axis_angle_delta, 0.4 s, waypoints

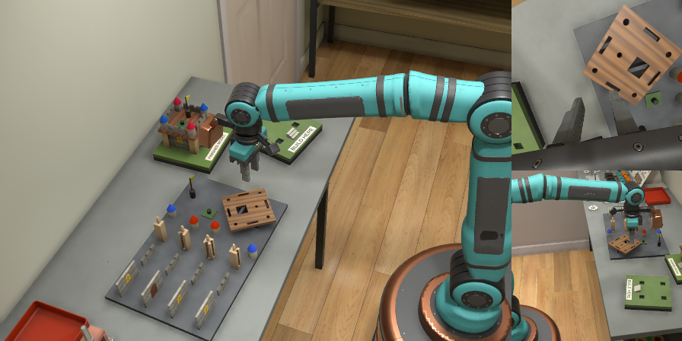R 682 -81 108, 0 0 -100, 40 92 0, 35. Camera 491 995 1214, 11 -69 -71, -99 -12 -4

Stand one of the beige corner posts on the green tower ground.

position: 5.7 15.1 2.0; rotation: 0.09 -0.04 0.99 3.5
